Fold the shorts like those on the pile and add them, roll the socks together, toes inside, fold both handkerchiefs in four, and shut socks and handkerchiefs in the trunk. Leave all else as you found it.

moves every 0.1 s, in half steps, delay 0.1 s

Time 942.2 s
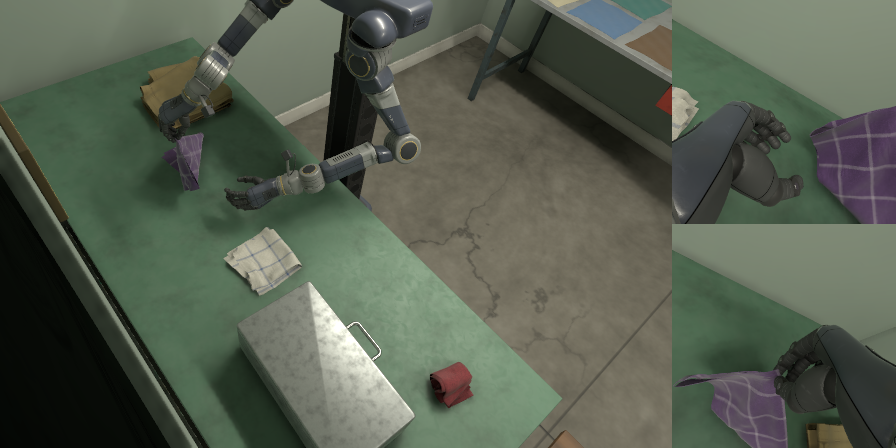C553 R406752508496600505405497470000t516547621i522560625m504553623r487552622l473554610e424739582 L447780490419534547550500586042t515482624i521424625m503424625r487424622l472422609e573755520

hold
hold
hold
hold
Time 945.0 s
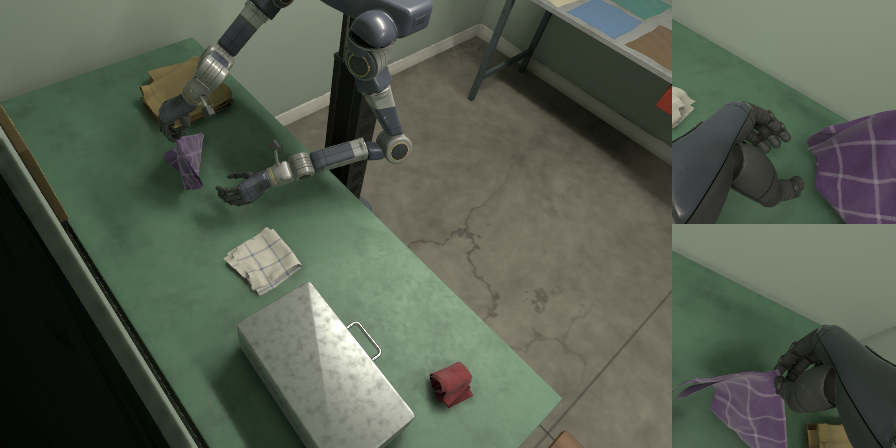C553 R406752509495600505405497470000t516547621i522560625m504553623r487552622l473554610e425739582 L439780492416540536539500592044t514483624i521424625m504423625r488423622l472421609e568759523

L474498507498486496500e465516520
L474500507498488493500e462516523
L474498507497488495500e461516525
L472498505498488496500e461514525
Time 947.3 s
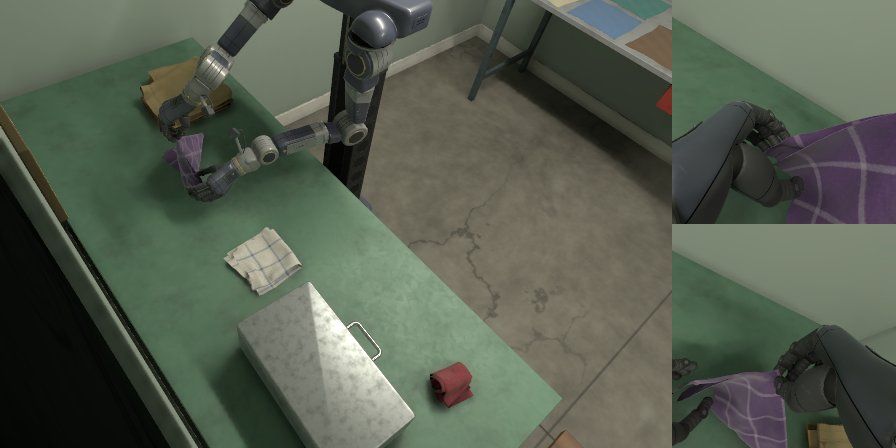C553 R406752509495600505405497470000t516547621i522560625m504553623r487552622l473554610e425739582 L416783494414547519522500598045t514483624i521423625m504423625r488422622l472421609e535766547

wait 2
Lt501498500i500501500r500503500l500503500
Lt501492499i499504500m500501500
Lt501498500i500501500m499500500
Lt501492499i500504499m500502500
Lt500500501i500503500r500503500l500502500
Li500503500m500504500l500503500
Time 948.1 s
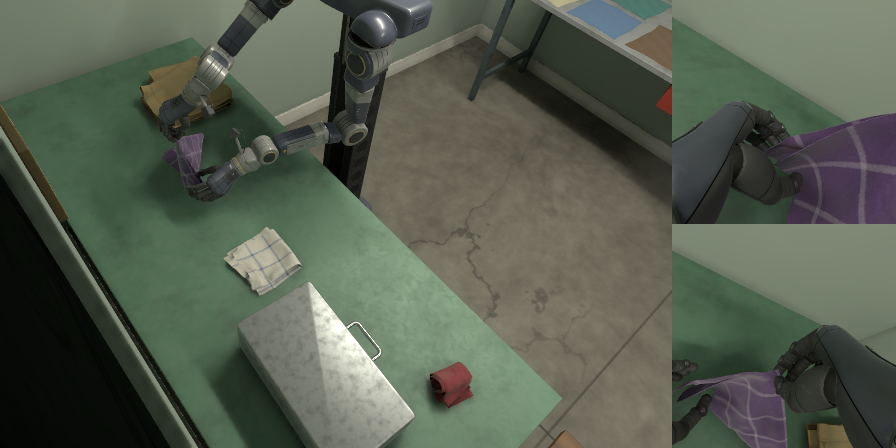C553 R406752509495600505405497470000t516547621i522560625m504553623r487552622l473554610e425739582 L416783494414547519522500598038t515478624i521426625m504424625r488425622l472424609e535766547

Lt499500500i500500501m500500501
Lt500490498i500504499m500502500
Lt500497500i500504500m500505500r500503500l500503500
hold
Lt500501500i500499500m499500500
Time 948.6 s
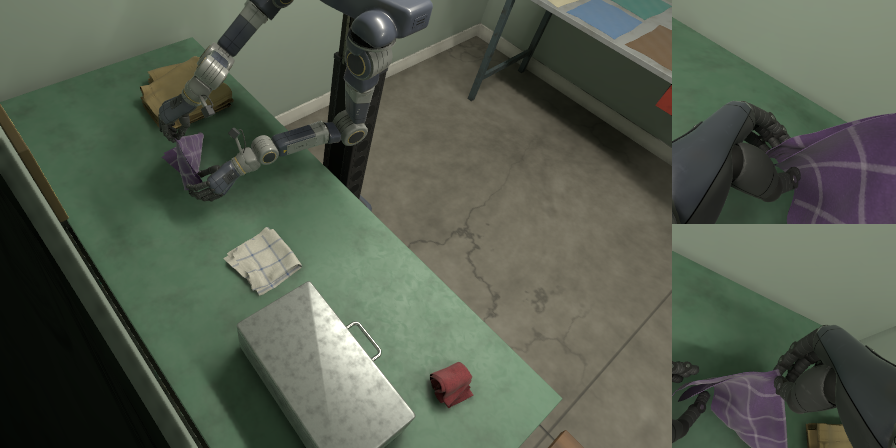C553 R406752509495600505405497470000t516547621i522560625m504553623r487552622l473554610e425739582 L416783494414547519522500598027t515472624i521431625m504428625r488429622l472427609e535766547

Lt500501500i500501500m500501500
Lt500499500r500503500l500503500
Lt500492498i500505499m500503499
Lt500501500i500501500m500501500
Lt501492498i500504499m500502499
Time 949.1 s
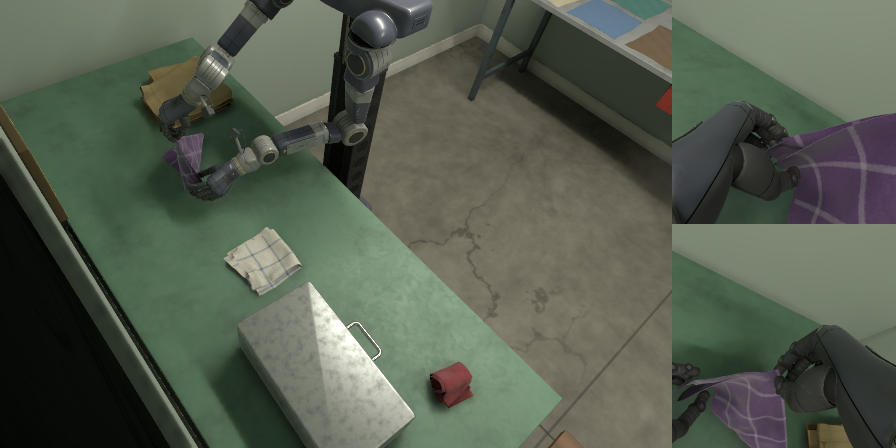C553 R406752509495600505405497470000t516547621i522560625m504553623r487552622l473554610e425739582 L416783494414547519522500598022t515470623i521434625m504432625r488433622l472431609e535766547

Lt500502501i500500501m500501501
Lt500498500i500501500m500501500
Lt500491498i500505499m500503500
Lt500501500i500501500m500501500
Lt500496499i500503499m500502499r499503500l500503500
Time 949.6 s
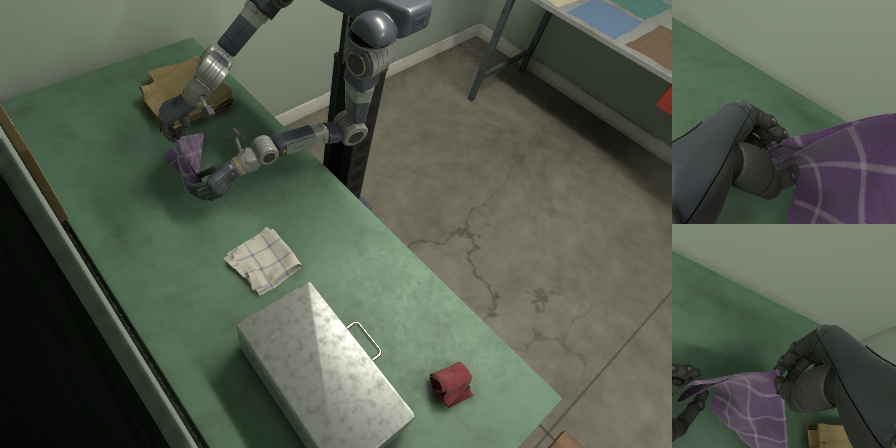C553 R406752509495600505405497470000t516547621i522560625m504553623r487552622l473554610e425739582 L416783494414547519522500598017t515467623i521436625m504433625r488433622l472432609e535766547

Lt500505502i500497501m500499501r499505500l500505500
Lt500496500i500502500m500501500r500505500l501505500
Lt501488496i500505498m500503499
Lt500502500i500499500m500501500r500499500l500499500
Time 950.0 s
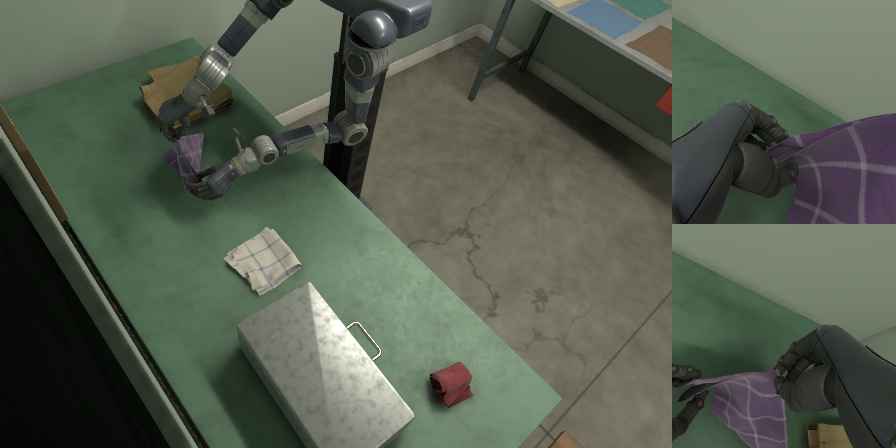C553 R406752509495600505405497470000t516547621i522560625m504553623r487552622l473554610e425739582 L416783494414547519522500598016t515466624i521437625m504434625r487438622l472436609e535766547

Lt500499500i500501500m500501500r500502500l500502500
Lt500496499i500502500m500502500
Lt502483494i499509497m500505498
Lt502481492i499511497m500506498
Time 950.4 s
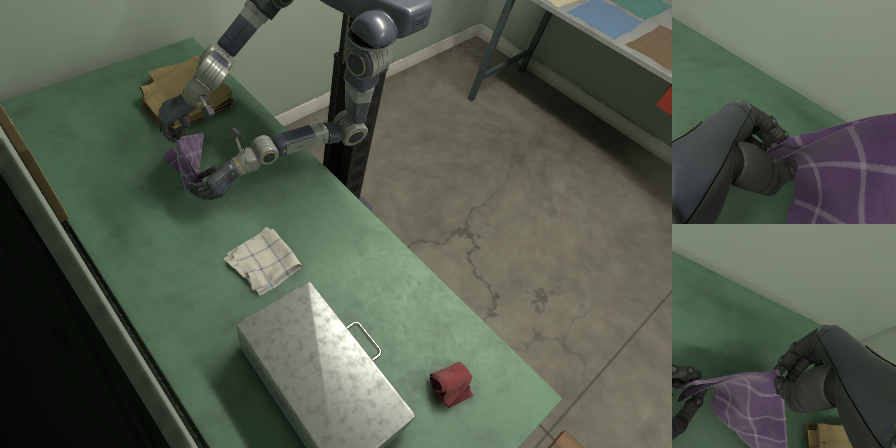C553 R406752509495600505405497470000t516547621i522560625m504553623r487552622l473554610e425739582 L416783494414547519522500598008t516461622i521440624m504436625r488440622l472438609e535766547

Lt501487495i500508498r500501500l500501500
Lt502484493i500511497m500504499r500502500
Lt502483492i500512496m500505499l500502500
Lt502482491i499513495r500503500l500503500
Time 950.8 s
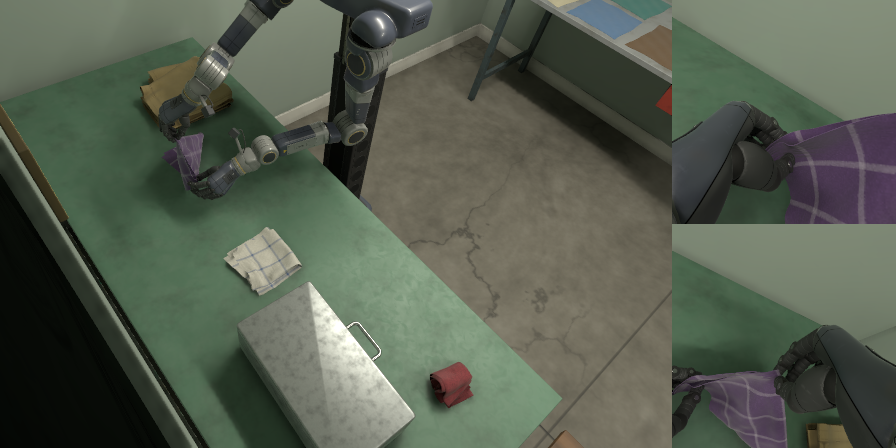C553 R406752509495600505405497470000t516547621i522560625m504553623r487552622l473554610e425739582 L416783494414547519522500598000t517455621i521441625m504441623r488442622l473440609e535766547

Li499514495m501505499
Lt502481491m501505498
Lr500501500l500501500
Li499515494m500505498r500501500l500501500
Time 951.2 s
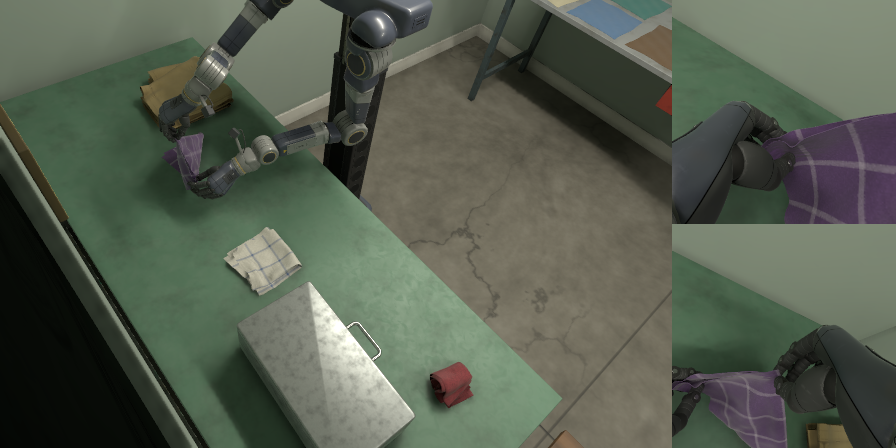C553 R406752509495600505405497470000t516547621i522560625m504553623r487552622l473554610e425739582 L416783494414547519522500598000t517455621i521441625m504443624r488444622l472442609e535766547

Lt501481491i499516494r500502500
Ll500501500
Ll500501500
Li498517494m500504499l500501500
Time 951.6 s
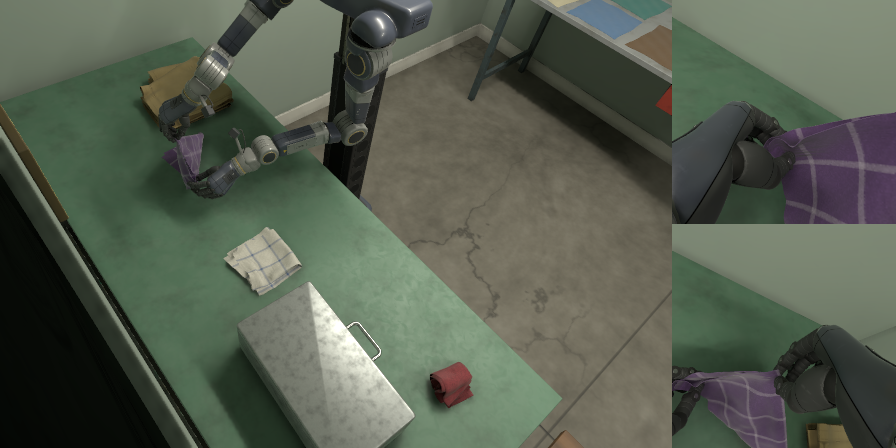C553 R406752509495600505405497470000t516547621i522560625m504553623r487552622l473554610e425739582 L416783494414547519522500598000t518453621i522440625m504445623r488446622l472444609e535766547

Lt501481491l500501500
Lr500501500
R506498502498498499500 L509498502500506500500t501480490i498518493m501504499l500501500
R517498504497496497500 L520496501498516499500i498519493r500502500l500501500
R527498505494496498500 L528496500498524499500l500501500
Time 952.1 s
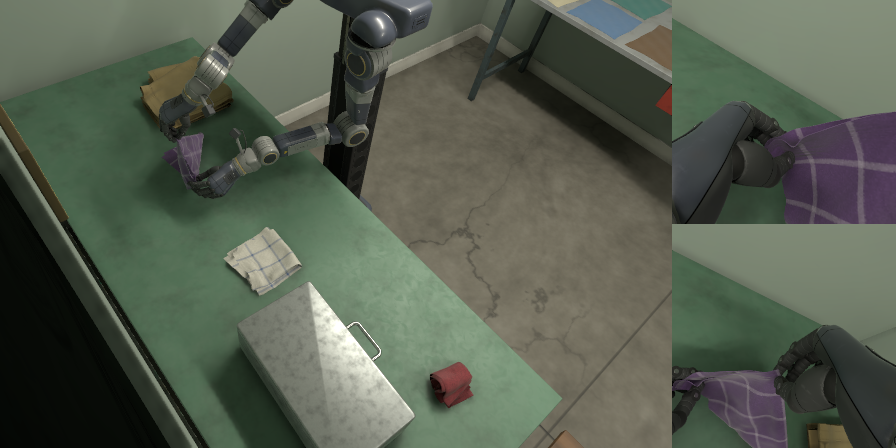C553 R407752509496600504405498469000t516547621i522560625m504553623r487552622l473554610e425739582 L417782494415547522525500597000t517453622i521440626m504445624r488447622l472445609e535766546

R530498505494496498500 L533496501501528498500m500505498l500501500
R527498505495494496500 L533494504500530500500
R527498505495494496500 L530494505498530499500
R527498505493494496500e502508510 L529494503498528499500t502479489i499519492l500501500
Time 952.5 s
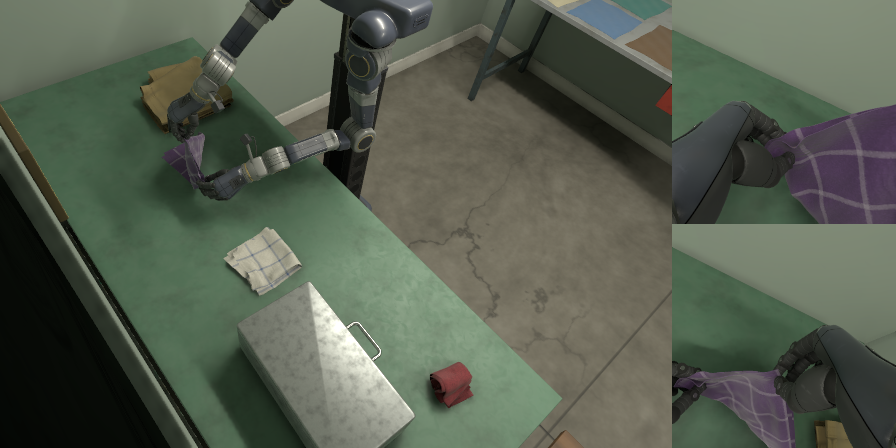C553 R413751509498600500406498465000t516547621i522560625m504553623r487552622l473554610e426742584 L424782494421548539544500590000t517453622i521440626m504446624r488448622l472446609e541767541

R529498506493494496500 L529492503500528500500e447496539
R526498506494494498500 L526492503499526502500e403486565
R526498506495496496500 L515496510499516502500e402478564
R522500505495496496500 L506500508498506499500e445484535
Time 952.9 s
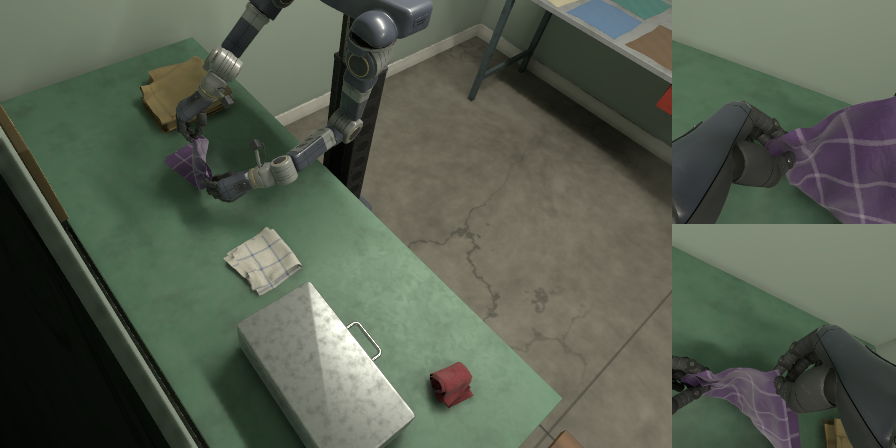C553 R419751510500600495408499461000t516547621i522560625m504553623r487552622l473554610e427744586 L429780495430548552560501580000t518453622i523440626m504447624r488448622l472447609e530765549

hold
R504498501
hold
hold
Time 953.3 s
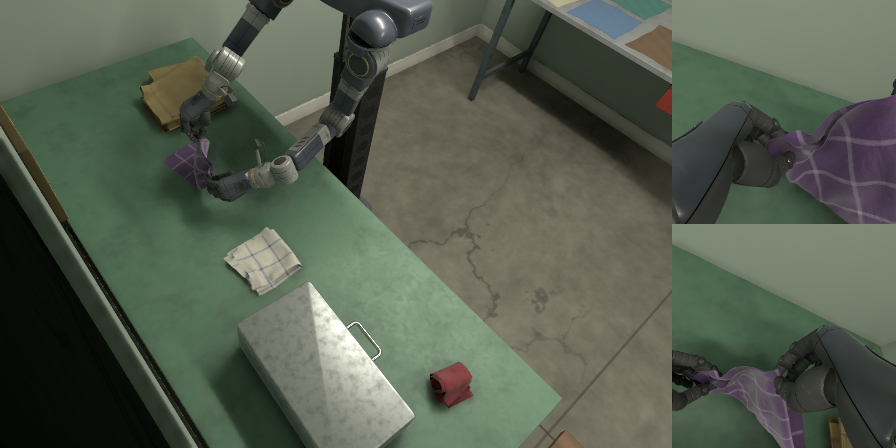C553 R421751510502600494408499460000t516547621i522560625m504553623r487552622l473554610e428745586 L430781495431549553561501579000t518453622i523440626m504447624r488448622l472447609e523763554

hold
hold
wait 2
L503500503e516506490
L506500505e535510480
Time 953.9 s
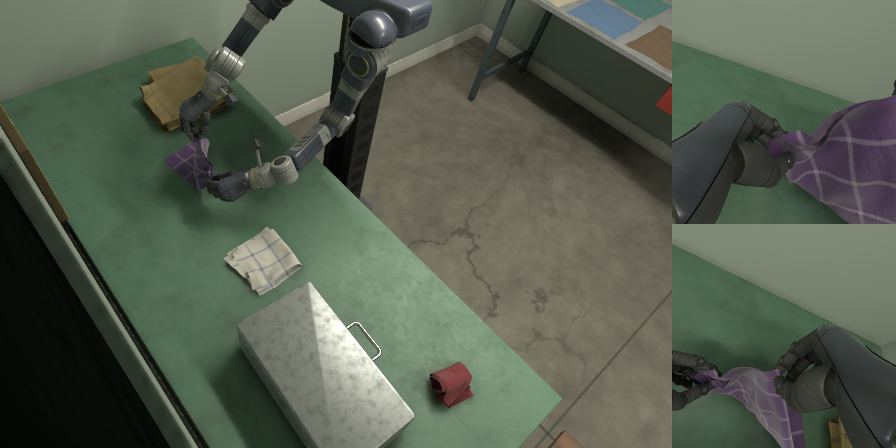C553 R421751510502600494408499460000t516547621i522560625m504553623r487552622l473554610e428745586 L430781495431549553561501579000t518453622i523440626m504447624r488448622l472447609e524763554

L508500506500500503500e550512472
L508498506e559512461
L508496509500502503500e567510452
L508492509500502506500e570504442
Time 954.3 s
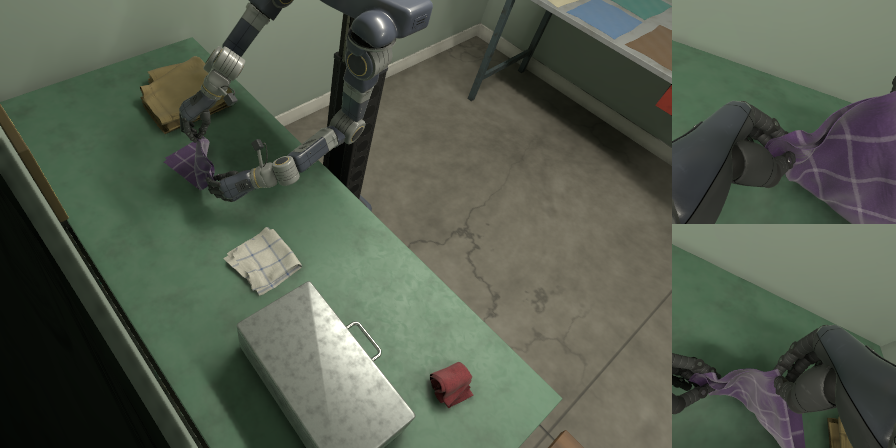C553 R421751510502600494408499460000t516547621i522560625m504553623r487552622l473554610e428745586 L431781496430548553561501579000t518453622i523440626m504447624r488448622l472447609e534766547

L507492511503502505500e570498433
L508490512505504504500e565492426
L505486512503504505500e555486426
L504486511505502504500e547482429
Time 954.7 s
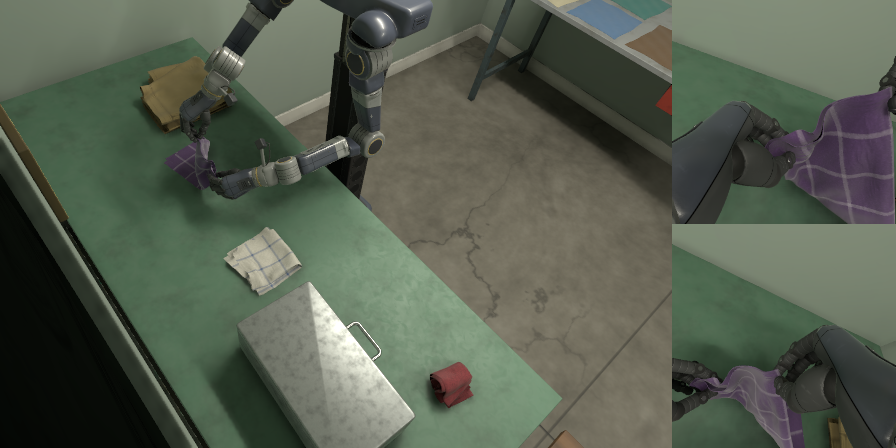C553 R421751510502600494408499460000t516547621i522560625m504553623r487552622l473554610e428745586 L432779498430545556563501578000t518453622i523440626m504447624r488448622l472447609e549766533

L504488511505502504500e534480437
L502490510505504504500e524482450
L502492507e514488462
Le507494480
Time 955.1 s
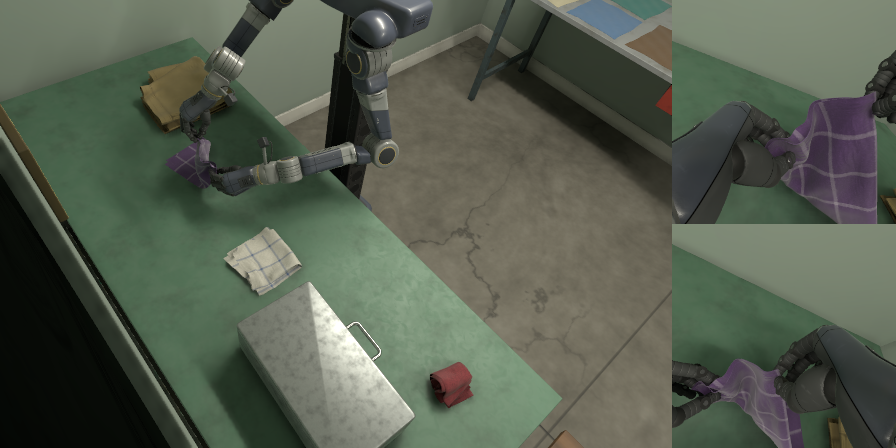C553 R421751510502600494408499460000t516547621i522560625m504553623r487552622l473554610e428745586 L432777500430541559565501576000t518453622i523440626m504447624r488448622l472447609e558762519

hold
hold
hold
hold
R496490507494496498500 L503486497494506492500
